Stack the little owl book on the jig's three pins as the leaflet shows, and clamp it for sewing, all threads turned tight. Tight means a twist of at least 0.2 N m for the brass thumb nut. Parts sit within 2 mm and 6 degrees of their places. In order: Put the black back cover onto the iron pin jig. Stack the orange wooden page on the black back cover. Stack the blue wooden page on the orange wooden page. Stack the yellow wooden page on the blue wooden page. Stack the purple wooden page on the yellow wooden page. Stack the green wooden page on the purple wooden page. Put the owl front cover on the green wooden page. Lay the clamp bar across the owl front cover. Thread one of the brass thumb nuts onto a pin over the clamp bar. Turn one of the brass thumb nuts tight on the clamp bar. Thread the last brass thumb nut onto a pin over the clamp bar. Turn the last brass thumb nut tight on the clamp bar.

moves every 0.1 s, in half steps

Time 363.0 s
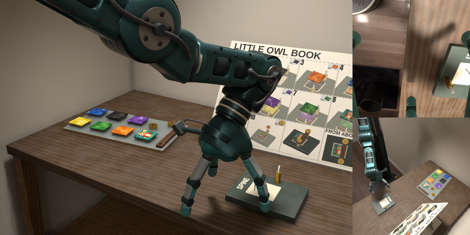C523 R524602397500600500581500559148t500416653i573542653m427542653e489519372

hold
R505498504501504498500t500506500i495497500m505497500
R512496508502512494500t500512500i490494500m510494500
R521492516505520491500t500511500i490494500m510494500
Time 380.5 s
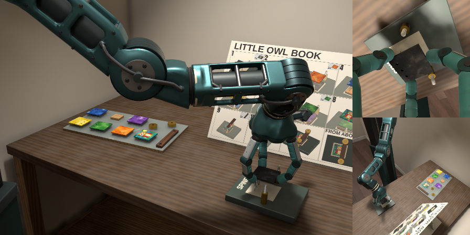C523 R551604421499600502499502400054t500463652i528516652m469518652e486541397

R498502499i500497500m506493498
R500504500i500497500m506493498
R499504502498500499500i500497500m506493498
R499504502i500497500m506493498
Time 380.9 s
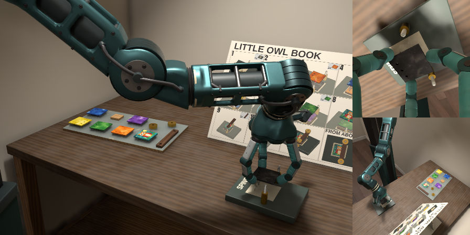C523 R551605421499600502499502400054t500463652i529516652m469518652e486541397

R500504500i500497500m506493498
R500504500i500497500m506493498
Ri500497500m506493498
R500504500i500497499m506493498
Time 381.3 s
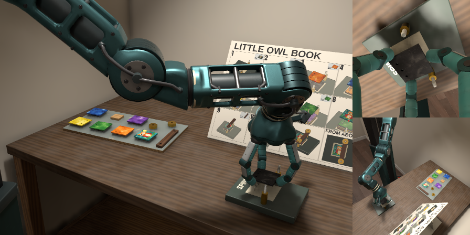C523 R551605421499600501499501400054t500463652i529517652m469518652e486541398

R500506500i500497499m506493498
R500508500i500497499m506493498
R500510500i500497500m506493498
R500510500i500497500m506493498
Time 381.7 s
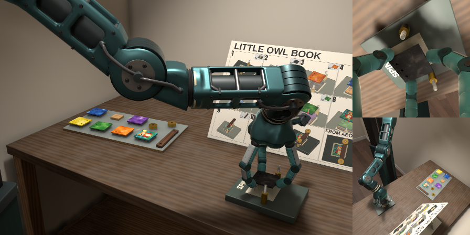C523 R551607421499600501499501400054t500463652i529516652m469518652e486541398

R500510500i500497500m506493498
R500510500i500497500m506493498
R500510500i500497500m506493498
R500510500i500497500m506493498
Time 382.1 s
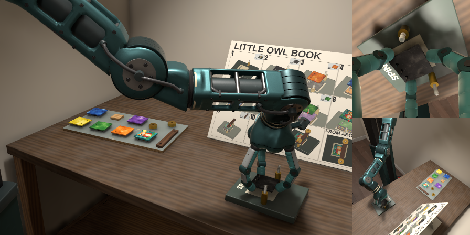C523 R551609421499600501499501400054t500463652i529517652m469518652e487540398

R500510500i500497500m506493498
R500512500i500497499m506493498
R500510500i500497499m506493498
Ri500497499m506493498
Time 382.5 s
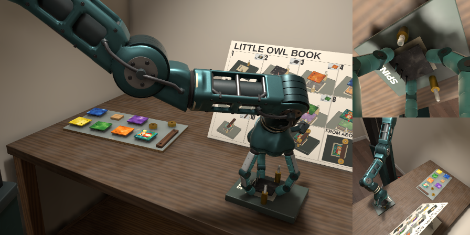C523 R551612421499600501499501400054t500463652i528516652m469518652e487540398

Ri500497500m506493498
Ri500497500m506493498
Ri500497500m506493498
Rt500504499i500498500m503496499
Rt500501500i500499500m501499500
Rt500499500i501500500m499500500
Rt500498500i502501500m499501500
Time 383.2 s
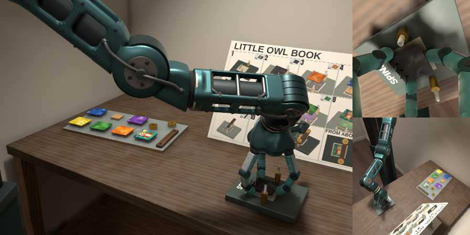C523 R551612421499600501499501400056t500461653i529517652m468518652e487540398

Rt500498500i503501500m498501500
Rt500498500i503502500m497501500
Rt500497500i503502500m497502500
Rt500499500m497502500
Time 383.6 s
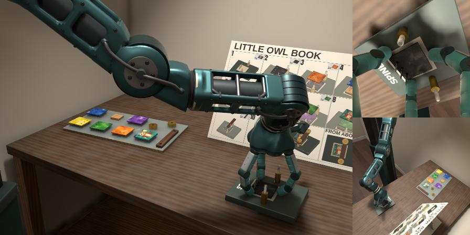C523 R551612421499600501499501400061t500459653i532518652m466520652e487540398

Ri502501500
Rm498501500
R500494500
R500476500
R497452503i502501500m500500501
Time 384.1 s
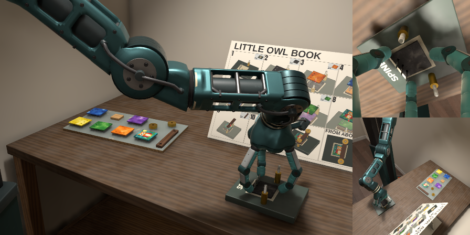C523 R552608421499600501499501400064t500459653i533519652m464521652e487540398

R488430511500496500500
R473430527499490502500i502501501m501500500
R451460556499482502500
R433490577500476500500
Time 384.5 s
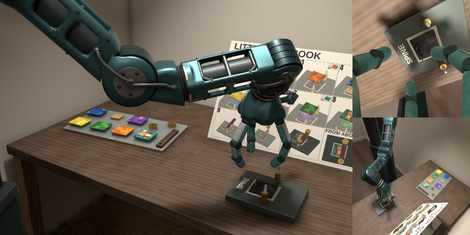C523 R544597429499600501508501400066t500459653i535520653m464521652e482545400

R423504585500472500500
R422502583500470500500
R419500581499470502500
R417500579499468502500
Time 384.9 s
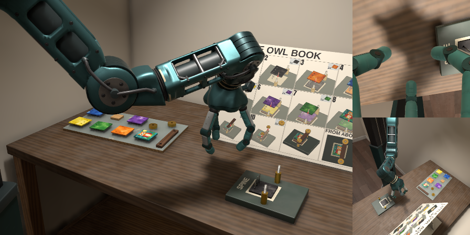C523 R528598446500600500529500404066t500459653i536521653m464521652e472551408

R419500578500468500500
R419500578500468500500
R416500575500468500500
R414500574500466500500
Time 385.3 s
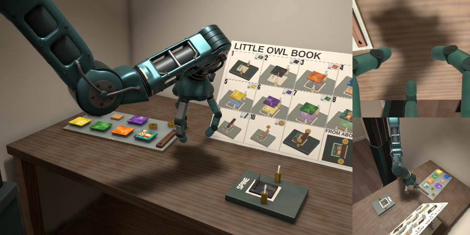C523 R510598461501600499550499414066t500459653i536520653m464521652e464555414

R413500572502466501500
R413500570500466503500
R411500571500464503500
R413500570500464500500
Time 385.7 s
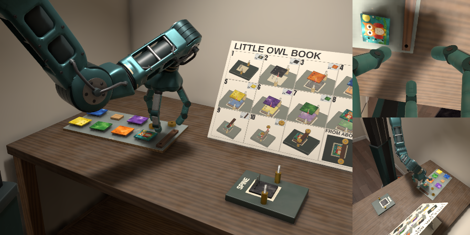C523 R492598476500600499571500429066t500459653i536520653m464521652e457556421

R410500567500464500500
R409502564502466501500
R411510563502468501500
R417520555502470501500
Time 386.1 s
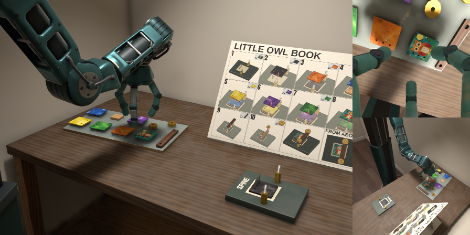C523 R475599488501600500584499446066t500459653i536520653m464521652e451556427

R432530544502474501500
R451538532502482501500
R472538520500490500500
R486530509500494500500
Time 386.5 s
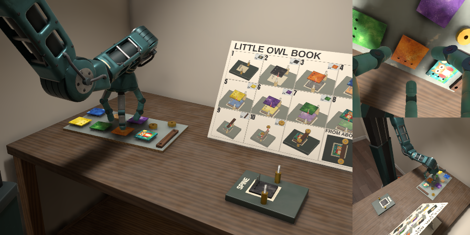C523 R464606495501600499591499459066t500459653i536520653m464521652e447555431

R496516502
R498506499502500501500
hold
hold
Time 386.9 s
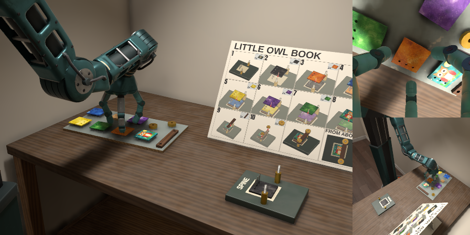C523 R463608495500600500591500459066t500459653i536520653m464521652e446555431

R503512500
R503526500
R503530500
R500526500
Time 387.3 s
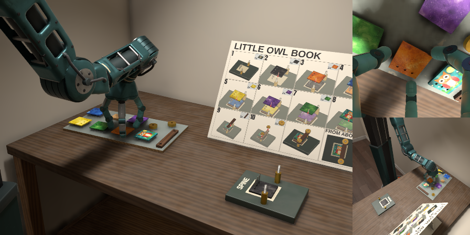C523 R464612495500600500591500459066t500459653i536520653m464521652e447555431

R500516500
hold
hold
Rt500503500i498499500m502499500
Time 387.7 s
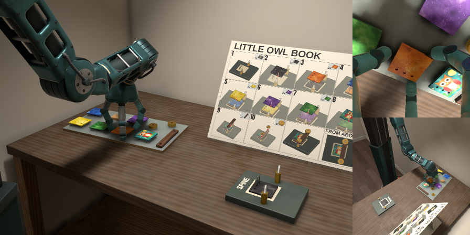C523 R464614495500600500591500459065t500459653i535520652m464521652e446556431

Rt500509500i493496500m507496500
Rt500512500i490494500m510494500
Rt500502500i498499500m501499500
Rt500501498i495497498m505497498
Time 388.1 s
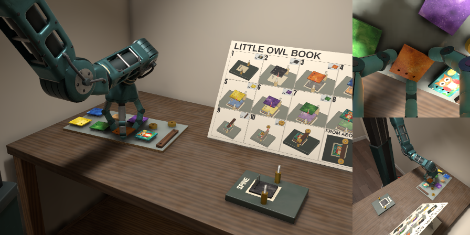C523 R464614495500600500591500459055t500467653i532519653m468519653e446556431

Rt500502498i492496497m507496497
Ri493496498m506496498
hold
hold
R501478498
